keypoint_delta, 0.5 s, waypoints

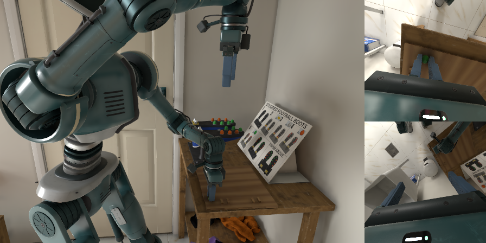R 128 96 656, 0 100 0, 28 0 96, 110. L 121 559 785, 0 100 0, -11 0 99, 17. Base. Camera 583, 1 32 95, 100 -2 0

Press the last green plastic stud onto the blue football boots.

R500500500 L502473512503500483499501518 B500500500
